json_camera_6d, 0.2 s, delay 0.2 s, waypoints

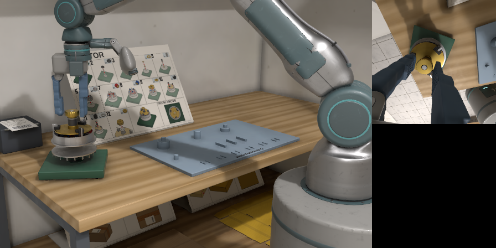R -272 -32 1175, -1 96 28, 99 -2 12, 41. Base. Camera 460, 1 -96 -28
{"arm": {"position": [-0.272, -0.032, 1.175], "rotation": [-0.119, -0.276, 0.954, 0.993, -0.021, 0.118], "gripper": 0.041}, "base": [0.000, 0.000, 0.000]}

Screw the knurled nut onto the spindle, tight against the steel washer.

{"arm": {"position": [-0.275, -0.032, 1.177], "rotation": [-0.293, -0.267, 0.918, 0.956, -0.076, 0.283], "gripper": 0.001}, "base": [0.000, -0.001, 0.000]}
